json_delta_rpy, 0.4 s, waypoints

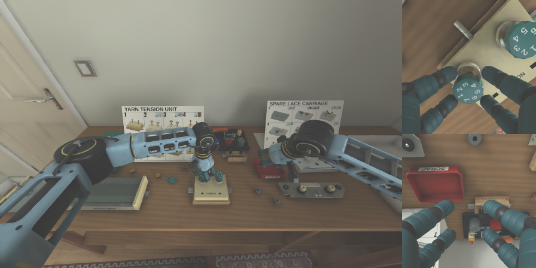R 468 -267 183, 42 0 -91, 0 100 0, 30, tips 19 -23 131, 19 23 131, -19 23 131, -19 -23 131. L 466 -7 94, 0 0 -100, -72 -69 -1, 25, tips 19 21 131, 19 -20 131, -19 -20 131, -19 21 131. Base. Head 0 40. Camera 139 -2 598, 76 0 -65, 0 -100 0

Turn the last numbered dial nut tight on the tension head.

{"right": {"position": {"x": -0.1, "y": -0.7, "z": 0.6}, "thumb": {"thumb_x": -0.5, "thumb_y": 0.8, "thumb_z": -0.9}, "index": {"index_x": 0.0, "index_y": 0.3, "index_z": 0.0}, "middle": {"middle_x": 0.0, "middle_y": 0.1, "middle_z": 0.0}, "ring": {"ring_x": 0.0, "ring_y": -0.1, "ring_z": 0.0}}, "left": {"position": {"x": 0.0, "y": 0.4, "z": -0.4}, "rotation": {"roll": 0.1, "pitch": 0.2, "yaw": 58.4}, "grip": 0.23, "index": {"index_x": 0.0, "index_y": -0.6, "index_z": -0.1}, "middle": {"middle_x": 0.0, "middle_y": 0.1, "middle_z": 0.1}, "ring": {"ring_x": 0.0, "ring_y": 0.2, "ring_z": 0.3}}, "base": {"forward": 0.0, "left": -0.2, "turn_left": 0.0}}
